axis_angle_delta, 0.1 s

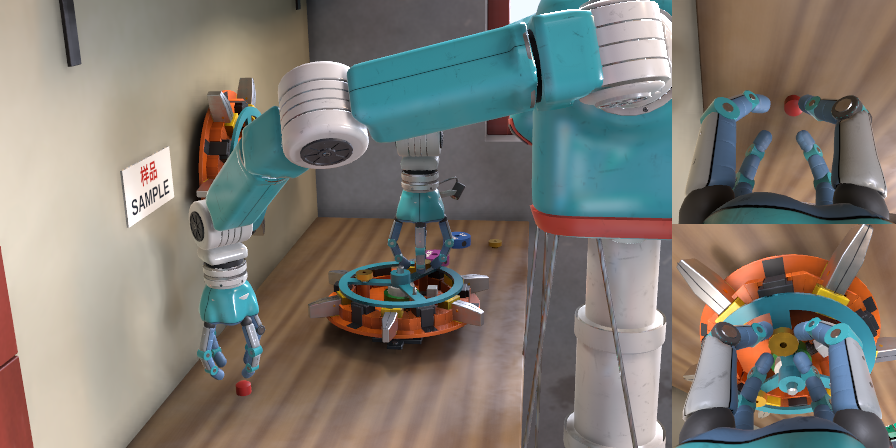R 311 -134 101, 0 1 -100, -12 99 1, 33, tips 0 -23 123, 22 0 122, 0 23 123, -24 0 123. L 536 172 45, 0 -1 -100, -48 -88 1, 41, tips 0 27 123, 26 0 123, 0 -27 123, -27 0 123. Base. Camera 98 1233 592, 24 -93 -29, -97 -24 -5

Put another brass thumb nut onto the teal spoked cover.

right position: 0.0 -0.1 0.0; rotation: 0.00 0.00 1.00 29.5; thumb: 0.0 0.0 0.0; index: 0.0 0.0 0.0; middle: 0.0 0.0 0.0; ring: 0.0 0.0 0.0
left position: 0.0 0.0 0.0; gripper: 4.1; thumb: 0.0 0.0 0.0; index: 0.1 0.0 0.0; middle: 0.0 0.0 0.0; ring: 0.0 0.0 0.0
base: 0.0 0.0 0.0
